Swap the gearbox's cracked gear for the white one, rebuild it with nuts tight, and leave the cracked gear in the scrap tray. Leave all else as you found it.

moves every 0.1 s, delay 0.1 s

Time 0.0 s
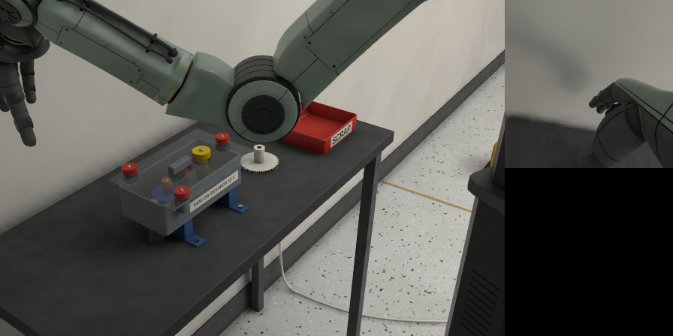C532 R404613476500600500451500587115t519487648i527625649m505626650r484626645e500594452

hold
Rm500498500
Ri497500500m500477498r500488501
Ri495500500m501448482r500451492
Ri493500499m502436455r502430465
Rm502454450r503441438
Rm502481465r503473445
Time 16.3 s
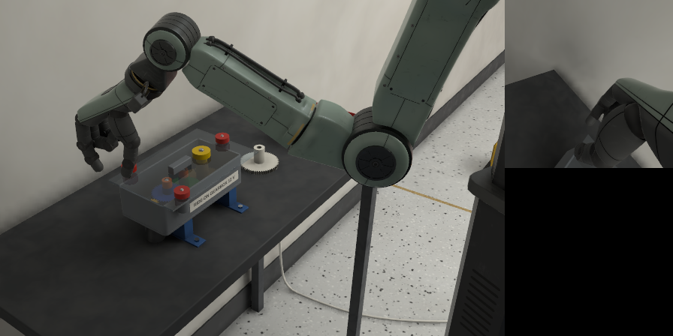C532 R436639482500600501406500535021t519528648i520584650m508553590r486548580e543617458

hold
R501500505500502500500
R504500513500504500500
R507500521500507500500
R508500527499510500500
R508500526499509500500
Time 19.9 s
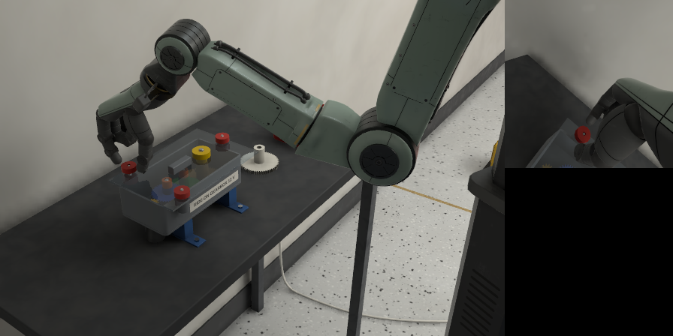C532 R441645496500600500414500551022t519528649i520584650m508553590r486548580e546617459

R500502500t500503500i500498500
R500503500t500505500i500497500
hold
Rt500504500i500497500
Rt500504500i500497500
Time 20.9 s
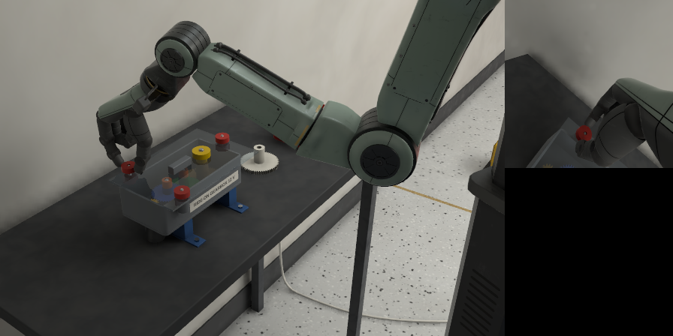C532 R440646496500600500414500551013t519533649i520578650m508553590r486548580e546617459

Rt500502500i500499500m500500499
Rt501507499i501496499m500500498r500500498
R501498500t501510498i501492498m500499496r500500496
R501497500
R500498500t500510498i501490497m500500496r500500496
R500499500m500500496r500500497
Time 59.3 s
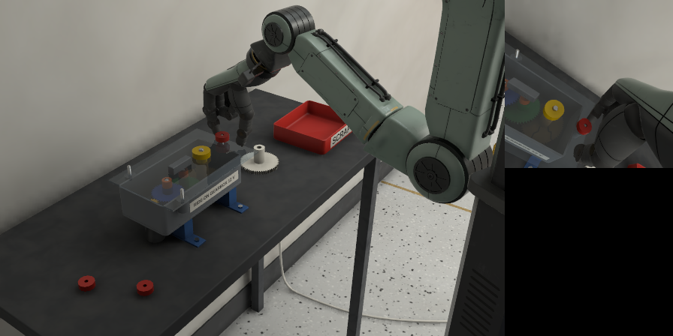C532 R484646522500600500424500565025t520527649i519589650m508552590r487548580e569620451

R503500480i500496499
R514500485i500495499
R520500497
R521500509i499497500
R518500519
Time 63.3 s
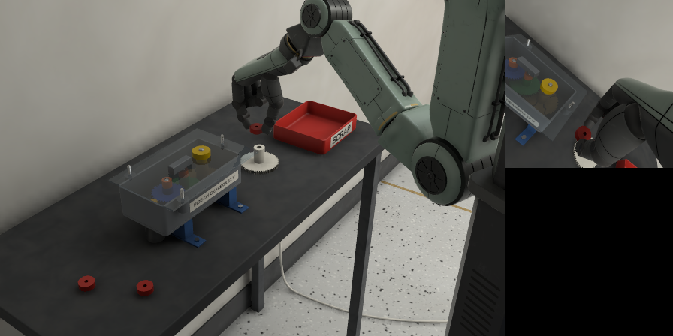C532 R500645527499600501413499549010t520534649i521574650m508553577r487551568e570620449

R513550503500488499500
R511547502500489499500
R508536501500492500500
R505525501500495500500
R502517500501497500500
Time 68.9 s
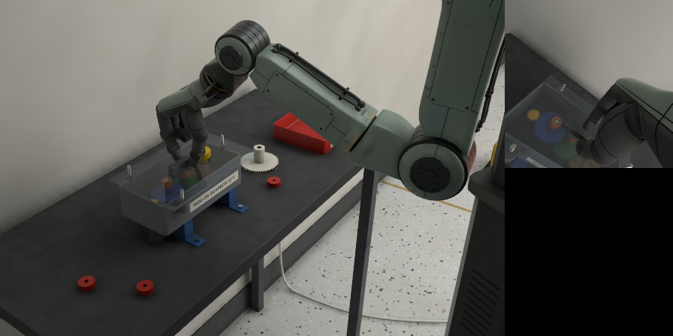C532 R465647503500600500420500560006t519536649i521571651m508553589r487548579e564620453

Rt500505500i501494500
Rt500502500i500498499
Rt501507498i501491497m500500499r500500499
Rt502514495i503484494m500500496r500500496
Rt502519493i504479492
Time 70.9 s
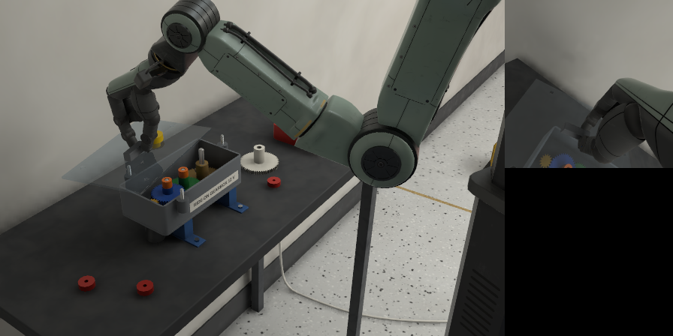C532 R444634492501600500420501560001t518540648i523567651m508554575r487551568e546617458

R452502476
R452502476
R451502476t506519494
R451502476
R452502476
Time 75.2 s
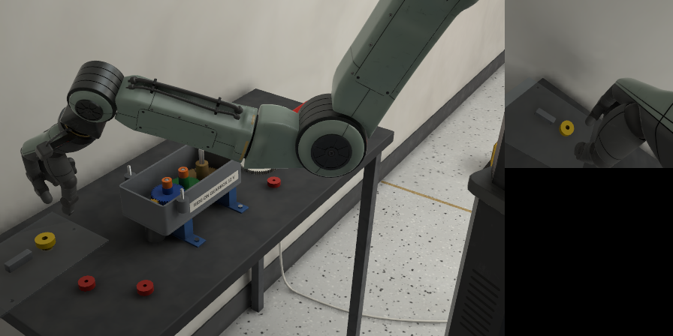C532 R417649477499600500420499560019t519530649i520582650m508552589r487548580e529612455

R543476517
R547484519
R550492520
R550498520
R546505518
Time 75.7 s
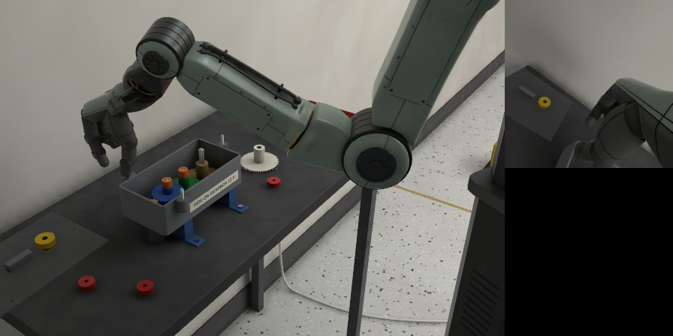C532 R443639486499600500420499560019t519530649i520582650m508552589r487548580e549618456

R540510516
R526519511
R510529504
R502530501
R500524500
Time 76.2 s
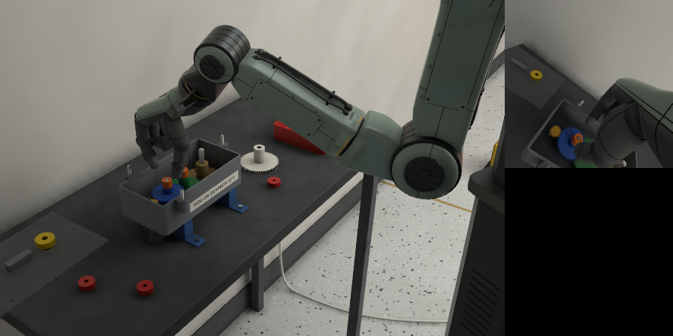C532 R457649492500600500420500560019t519530649i520582650m508552589r487548580e562620453

R500514500
hold
hold
hold
R500501500t500501500i500499500
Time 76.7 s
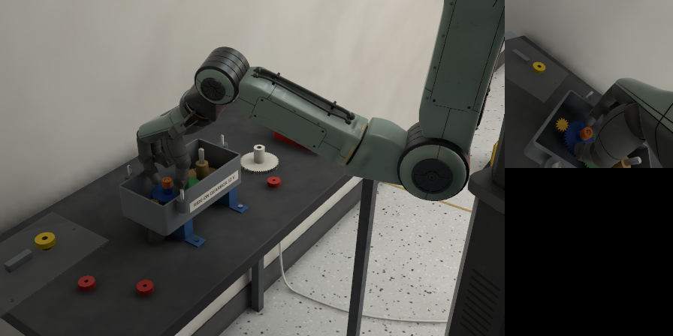C532 R457654492500600500420500560019t519530649i520582650m508552589r487548580e563620453

R500503500t500505500i500496500
Rt500505500i500495500
Rt500505500i500495500
Rt500504500i501495500
Rt500504500i501495500
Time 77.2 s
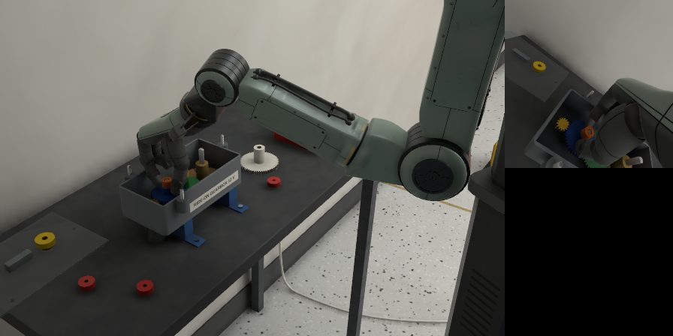C532 R457655492500600500420500560010t520536649i521577650m508553589r487548580e564620453

Rt500505500i501495500
Rt500499500i500495500
Rt500502500i500499500
Rt500507498i500495498r500500499
Rt501513497i501491497m500500496r500500496
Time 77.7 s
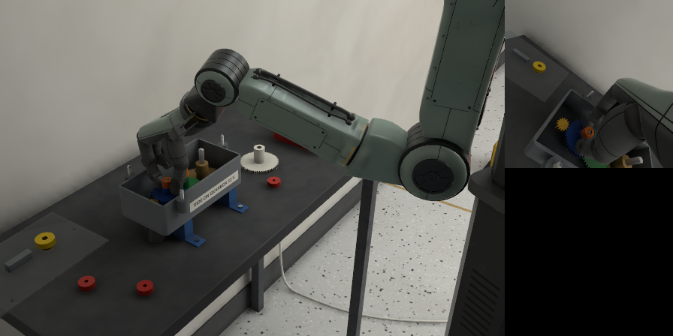C532 R457655492500600500420500560007t519536649i521573651m508553589r487548580e564620453

R500499500t501515496i502488496
R500491500m500500496r500500496
R499482500i502487496m500500496r500500497
R499475500m500500496r500500497
R500470500m500500496r500500497
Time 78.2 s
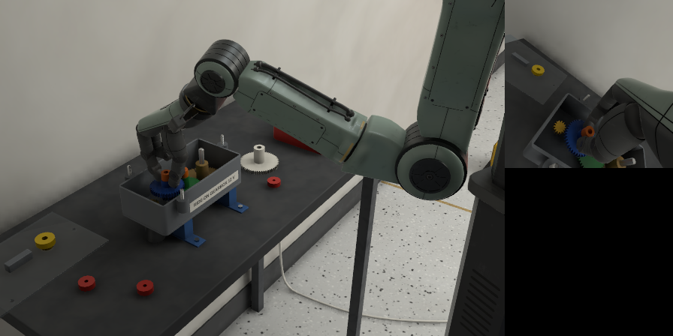C532 R457648492500600500420500560004t520539649i521572650m508553582r487549574e562620454

R500468500m500500496r500501497
R499469499
R497473492500500500500m500500497r500501497
R495478483
R491487470m500501497r500501497
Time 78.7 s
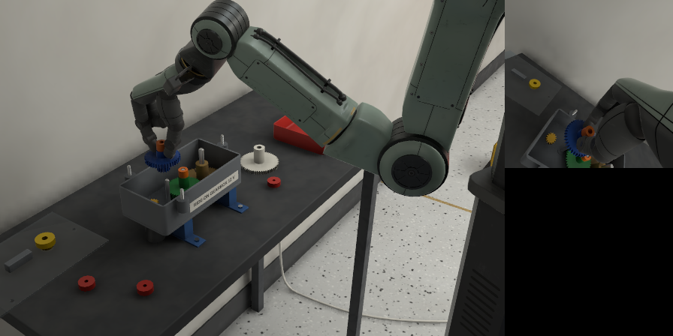C532 R456632488500600500420499560004t520539649i521572650m509553577r487550569e555619455

R487497458
R485502452
R485504452
R486512454
R487521457
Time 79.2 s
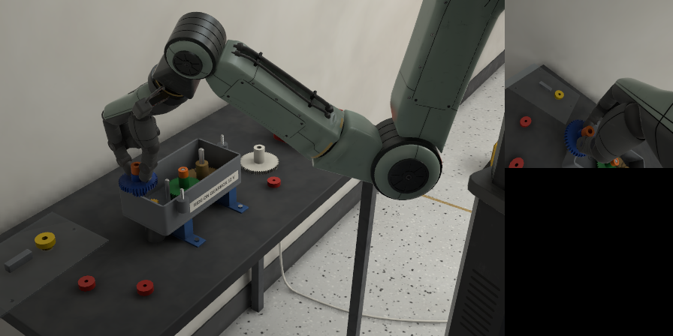C532 R448634463500600501420499560005t520539649i521572650m509554575r487551567e550618451

R488527460
R489532463
R490535465
R490535466
R490533467
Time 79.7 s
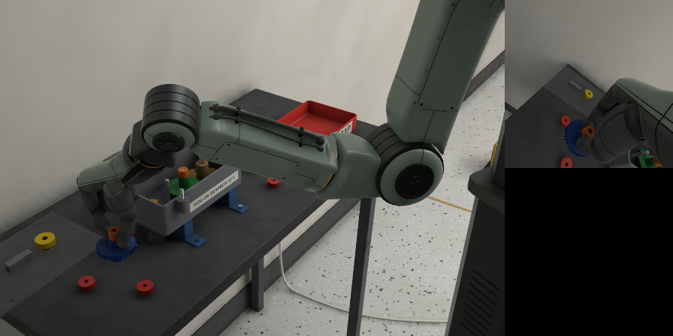C532 R442652442500600501420500560005t520539649i521572650m509554575r487551567e549618447

R491530470
R493525477
R496518486
R498513493
R499511497
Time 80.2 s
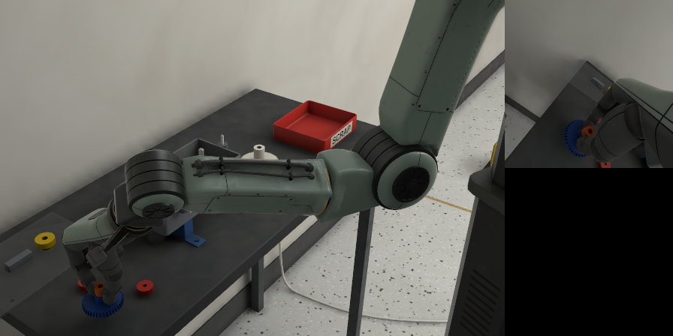C532 R438664431500600501420500560005t520539649i521572650m509554575r487551567e546617444

R500510499
R500509500
hold
hold
hold
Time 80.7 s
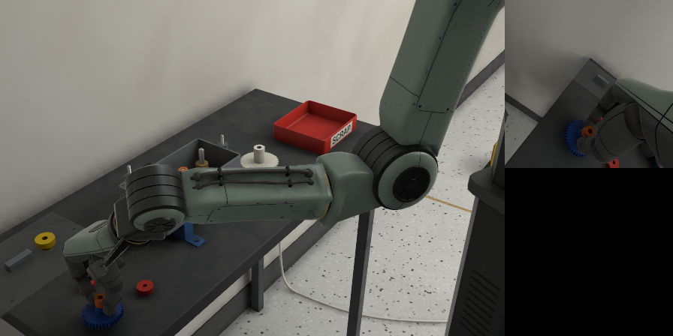C532 R438668431500600500420500560005t520539649i521572650m509554575r487551567e546617444

R500500500t500510497i501491497r500501500
Rt500503499i500497499
Rt500499500i500501500r500499500
Rr500499500
Rt500499500
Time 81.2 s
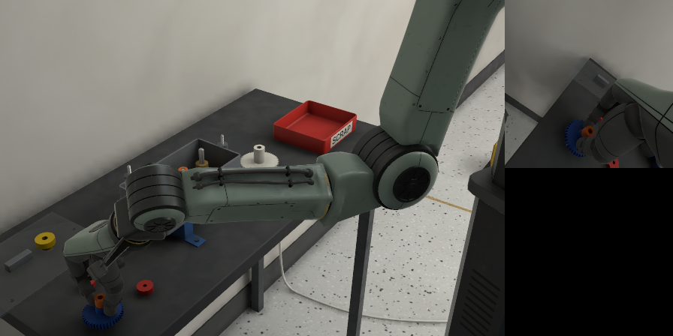C532 R438668431500600500420500560007t520537649i521573650m509554575r487551568e546617444

Ri500501500
Rt500497500i499503500
Rt500493500i499507500m500498503r500499503
Ri499508500m500499505r500499506
Ri499505500m499499510r500498507
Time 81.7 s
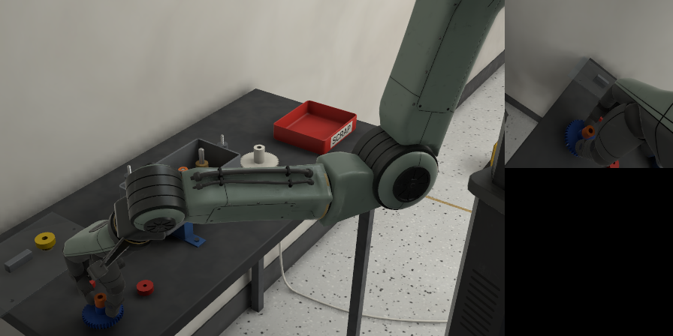C532 R438668431500600500420500560014t519532649i520579650m509553577r487550569e546617444

Rr500499507
Rm500500504r500500506
R500499500m500500503r500500504
R500491500
R501482501m500500503r500500501
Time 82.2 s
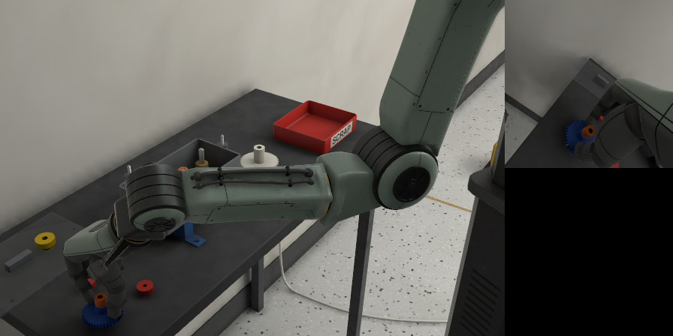C532 R438668431500600500420500560018t519530649i520582650m508552586r487548579e546617444

R502475503m500500503
R503472508m500501502
R507473520
R512476533
R515478541
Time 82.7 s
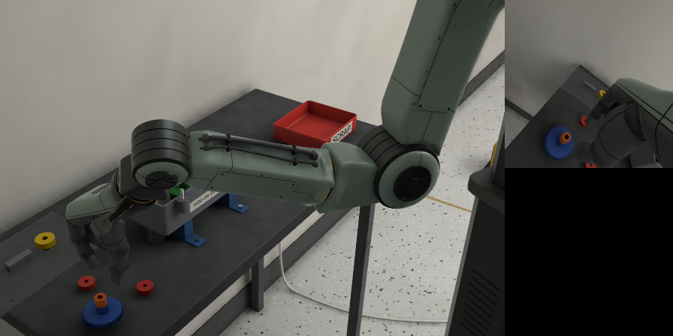C532 R441654437500600500420500560019t519530649i520582650m508552589r487548579e547618445

R515477544
R516478544
R516479544
R516483546
R516488547
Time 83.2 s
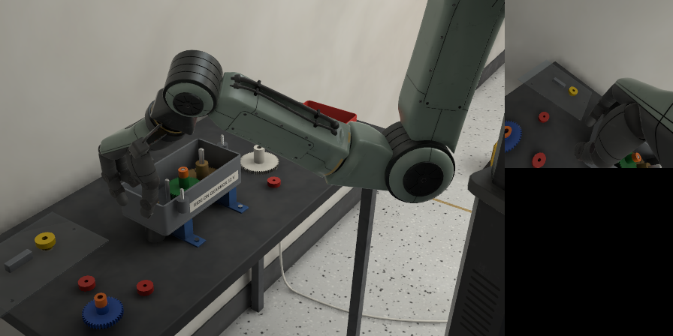C532 R451641465500600500420500560019t519530649i520582650m508553589r487548579e556619452

R517494548
R517498548
R518501548
R517502548
R515506542
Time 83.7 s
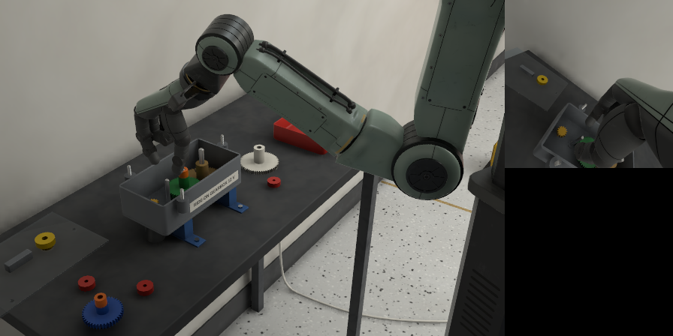C532 R460639489500600500420500560019t519530649i520582650m508553589r487548579e561620454

R512512534
R507522519
R502529505
R500527499
R500520499
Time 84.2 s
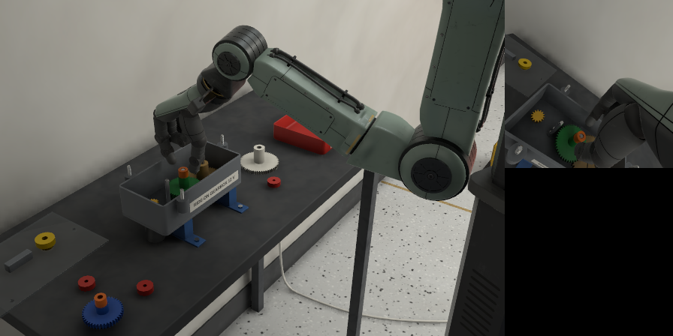C532 R464651501500600500420500560019t519530649i520582650m508553589r487548579e566620453

R500511499
hold
hold
hold
R499501500t500505500i501495500
R499503501t500506500i501494500
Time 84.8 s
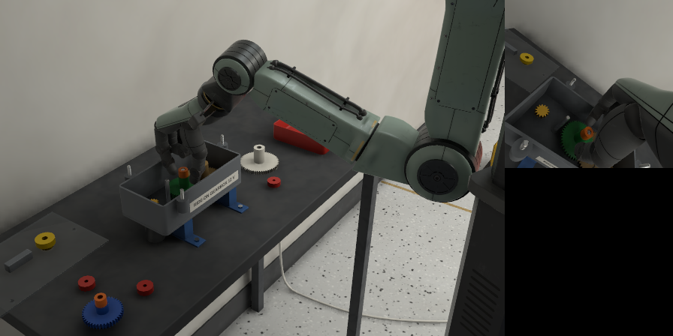C532 R464654501500600500420500560017t519530649i520581650m508553589r487548579e567620452

Rt500506500i501494500
Rt500505500i500494500
Rt500505500i500494500
Rt500500499i501494500
R500500500i501494500
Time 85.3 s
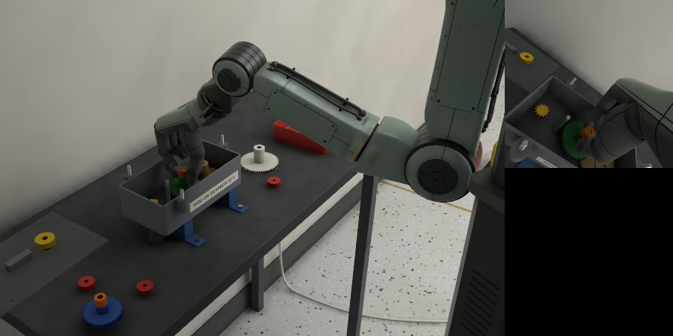C532 R464655501500600500420500560007t520536649i521573651m508553589r487548579e567620452

Rt500507498i501495498
Rt501513498i501492497m500500497r500500497
Rt502518496i502489495m500500496r500500496
Rt502515496i502487496
R500498500m500500496r500500497
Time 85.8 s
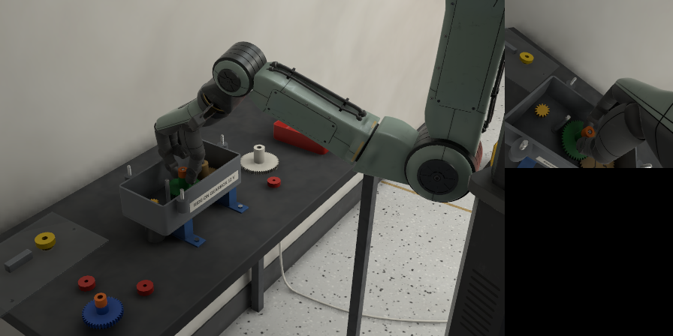C532 R464655501500600500420500560005t520538649i522571650m508553586r487549576e567620452

R500490500m500500496r500500497
R499481500m500500496r500500497
R499474500m500500496r500501497
R500469500m500500496r500501497
R500467500
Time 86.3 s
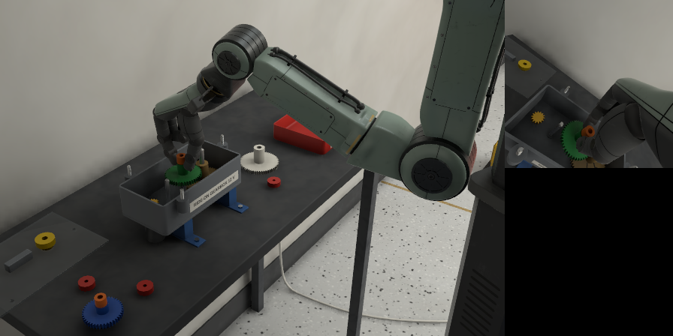C532 R464646501500600500420499560005t520539648i521572651m508553580r487549572e565620453

R500468502m500500497r500501497
R500473512
R501480524t500512497i502486495m500501498r500501498
R501490538
R501497549
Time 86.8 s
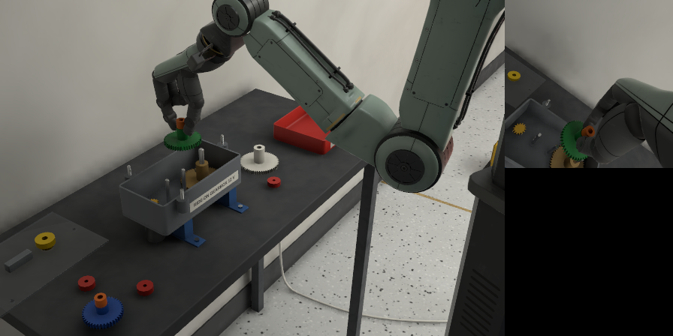C532 R464631511500600500420500560005t520538649i521571650m508554576r487551568e555619459

R502500553
R502500553
R502500553
R502502552
R502511549
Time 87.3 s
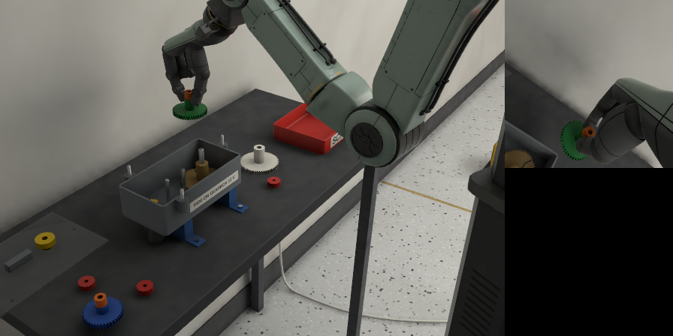C532 R465632541500600499420500560005t520538649i521571650m508554576r487551568e546615473

R502521545
R502535534501499500500
R501545523
R500548516
R500546513
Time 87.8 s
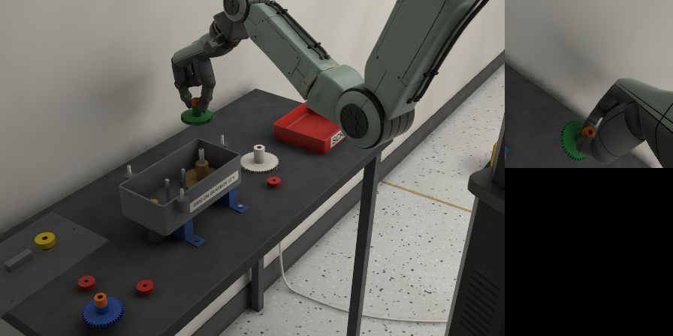C532 R466649558501600499419501559005t520538649i521571650m508554576r487551568e545614479

R500537510
R500527506
R500518502
R500513500
R500510500
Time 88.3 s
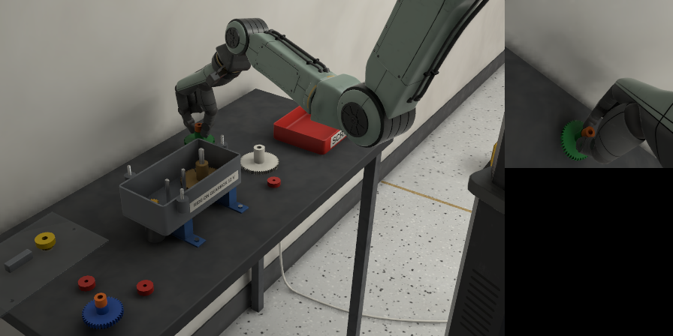C532 R466665562500600500419500559005t520538649i521571650m508554576r487551568e546613480

R500509500
R500506500
hold
hold
hold
Rt500507498i501494498
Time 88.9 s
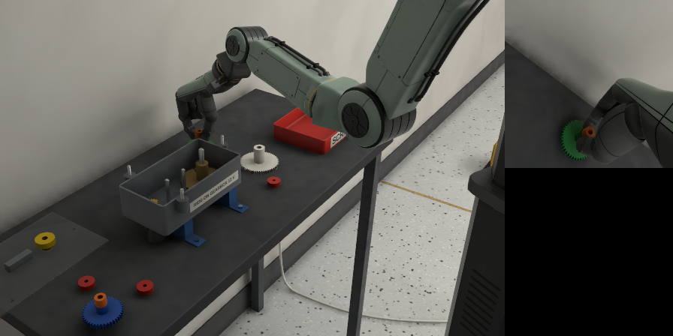C532 R466668562500600500419500559005t520538649i521571650m508554576r487551568e546614480

Rt500501500i500499500
Rt500499500i500501500
Rt500499500
Rt500499500
Rt500499500i500501500
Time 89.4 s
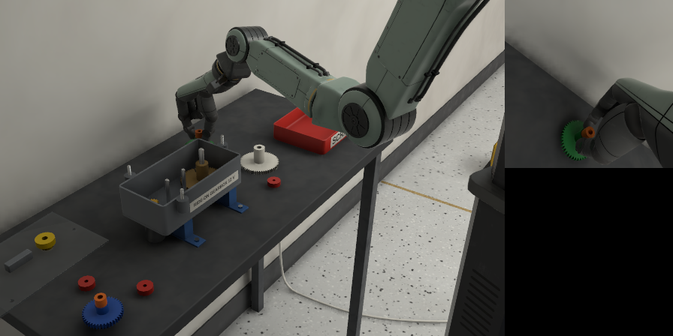C532 R466668562500600500419500559009t520536649i521573650m508554576r487551568e546614480

Rt500495500i499505500m500500501r500500501
Rt500492499i499510499m500501504r500498506
Rt500492500i499510500m500499508r500499506
Rt500496500m500499505r500499507
Rm500499507r500499506
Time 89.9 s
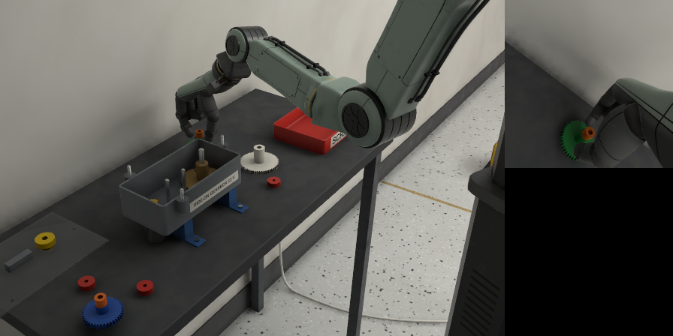C532 R466668562500600500419500559021t520528649i520583650m508554582r487549573e546614480

Rm500498505r500499505
R500495500t500501500m500499505
R500486500m499500503
R500477498r500500501
R501471496
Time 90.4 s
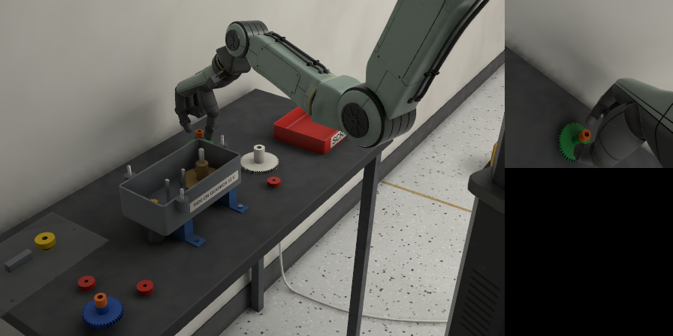C532 R466664562500600500419500559021t520528649i520584650m508552589r487548579e546614480

R502467488
R503464477
R504465467
R504467460
R504474454499501500500
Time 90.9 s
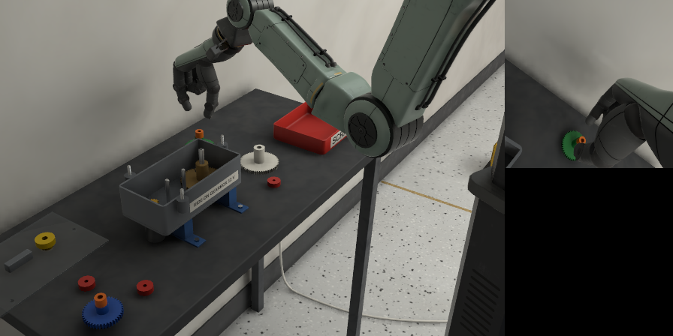C532 R468643548500600501419499559021t520528649i520584650m508552589r487548580e549616473

R505485450
R506495447
R506500446
R506505449
R505509455
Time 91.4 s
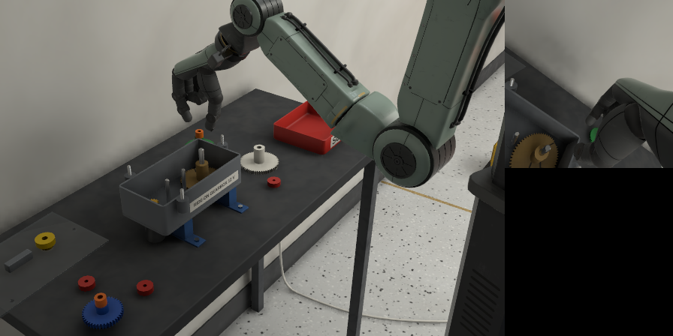C532 R471640519499600501420499560021t520528649i520584650m508552589r487548580e560620458

R503517469
R501528487
R500531497
R500526500
R500516500
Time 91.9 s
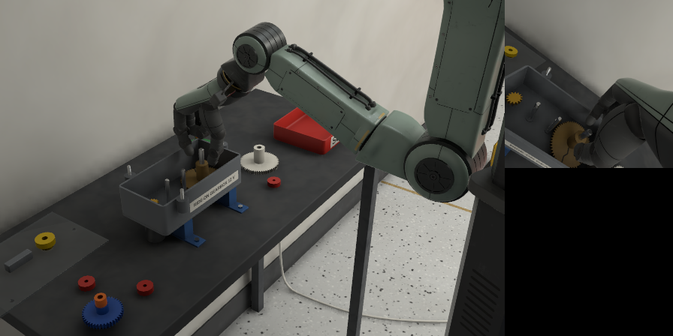C532 R472652511500600500420500560021t520528649i520584650m508552589r487548580e567620452

R500506500
R500501500
hold
hold
R501501500t499504500i500495500
R501502500t499506500i500494500
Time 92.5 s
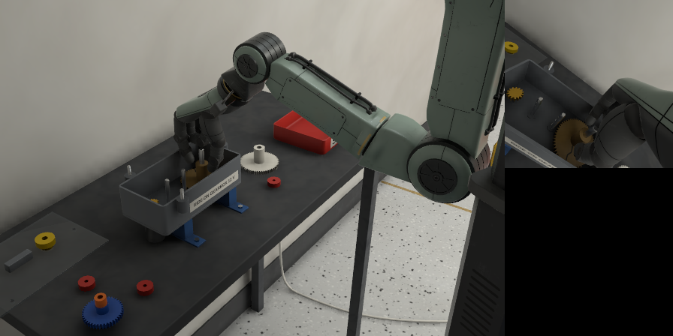C532 R472655511500600500420500560020t520529649i520584650m508552589r487548580e568620451

R500502500i500493500
Rt500505500i500493500
Rt500505500i500493500
Rt500505500i501493500
Rt501503499i501496499
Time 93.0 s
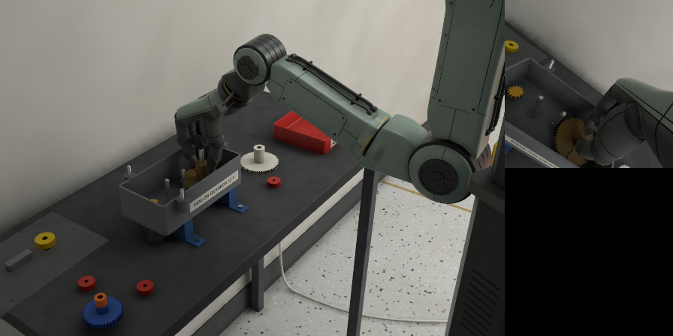C532 R472655511500600500420500560009t519535649i521575651m507552589r487548580e568620451

Rt501507497i501492497m500500499r500500498
Rt501512496i502488495m501500496r500500496
Rt501514496i502487496
Rm500500496r500500496
R500498500m500500496r500500497
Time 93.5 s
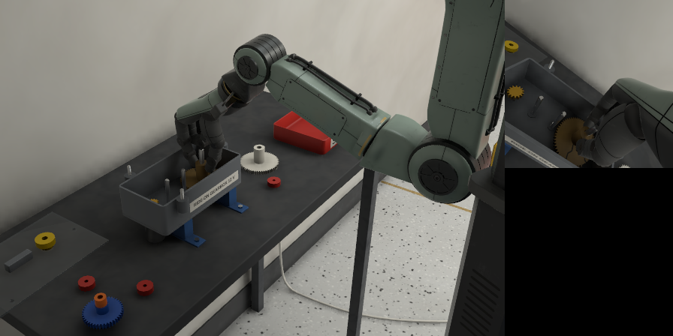C532 R472655511500600500420500560008t519536648i521573650m508552586r487548576e568620451

R500491500m500500496r500500497
R500482500m500500496r500501497
R500475500
R500470500m500500496r500501497
R500469500
